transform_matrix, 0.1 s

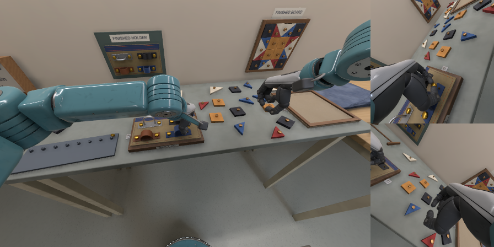R 473 -309 132, 0 0 -100, 100 0 0, 4, tips 18 33 107, 18 61 108, 6 44 74. L 504 -65 46, 0 0 -100, -89 46 0, 3, tips 18 -34 106, 18 -58 108, 7 -45 63. Base. Head -9 46. Camera 206 -12 381, 69 -11 -72, -15 -99 0
right matrix: 0.002 1.000 0.000 0.473 1.000 -0.002 0.003 -0.309 0.003 0.000 -1.000 0.132; gripper: 0.004; thumb: 0.018 0.033 0.107; index: 0.018 0.061 0.108; middle: 0.006 0.044 0.074
left matrix: -0.460 -0.888 0.000 0.504 -0.888 0.460 0.001 -0.065 -0.001 0.000 -1.000 0.046; gripper: 0.003; thumb: 0.018 -0.034 0.106; index: 0.018 -0.058 0.108; middle: 0.007 -0.045 0.063
base: 0.000 0.000 0.000
head: -0.153 0.798

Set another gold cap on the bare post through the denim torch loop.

right index: 0.018 0.060 0.108; middle: 0.006 0.043 0.074
left gripper: 0.000; thumb: 0.018 -0.038 0.104; index: 0.019 -0.051 0.104; middle: 0.007 -0.044 0.063
